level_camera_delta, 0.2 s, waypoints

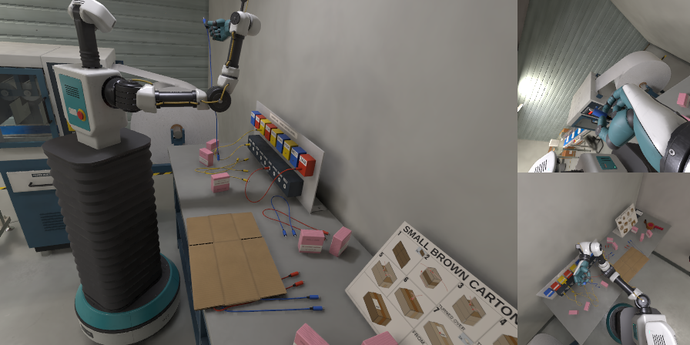R -232 41 1367, -100 4 -5, -4 27 96, 0, tips 19 35 106, 19 55 109, 6 44 65, -10 40 58, -21 39 54. Base. Camera 764, 4 47 88, 100 -9 0

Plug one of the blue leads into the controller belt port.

R500500500t503525482i507473478m500500500r500500500l501500500 B500500500
